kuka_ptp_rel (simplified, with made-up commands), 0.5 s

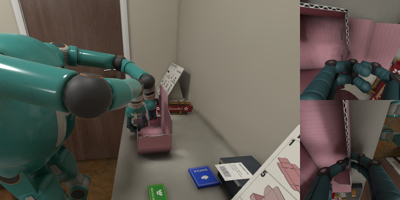R joints 81 38 -80 99 82 -63 -104, 418 15 48, 0 30 -95, -100 -1 -1, 0, tips 0 -7 144, 12 7 146, -12 7 145. L joints 80 37 -78 85 70 -85 -22, 506 118 34, 12 18 -98, -3 98 18, 0, tips 0 31 129, 12 21 97, -12 22 91. Torso joints 482. Base. Camera 430 -646 425, 8 94 -33, 100 -9 -2

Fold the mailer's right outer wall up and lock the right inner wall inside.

R: PTP_REL {A1 0.00, A2 0.07, A3 -0.01, A4 0.12, A5 -0.04, A6 0.02, A7 0.07}
L: PTP_REL {A1 -0.71, A2 -2.46, A3 1.16, A4 -6.23, A5 7.82, A6 -4.13, A7 -6.14}
